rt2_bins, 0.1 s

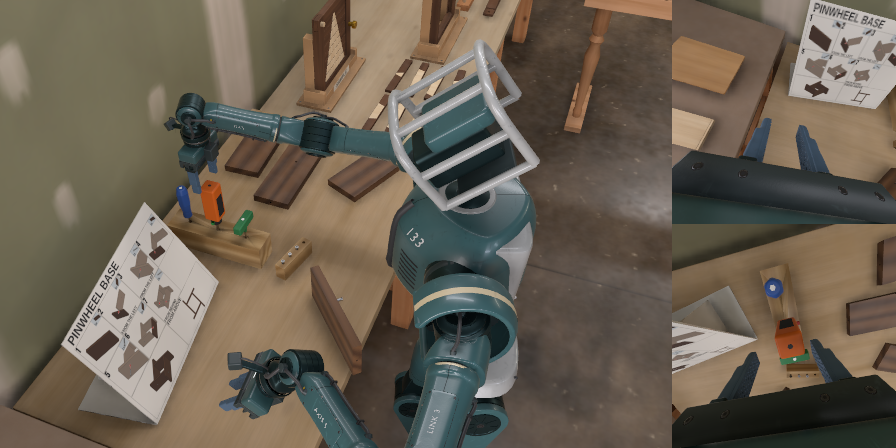R 605 -389 1057, -1 0 -100, -35 -94 0, 72. L 455 234 1075, 67 -19 -72, -27 -96 0, 36. Base. Camera 223 944 2240, 3 -70 -71, -100 -3 -2

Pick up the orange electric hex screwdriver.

0 127 127 126 128 128 129 89 128 128 128 128 128 128 172 128 128 128
